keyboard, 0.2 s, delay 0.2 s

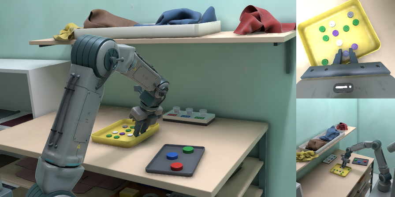R -59 430 1228, -32 87 39, 78 1 63, 22. Base. Camera 451, -2 24 97, 100 6 0

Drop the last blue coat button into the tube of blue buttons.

> d20 r17 w18 e7 x2
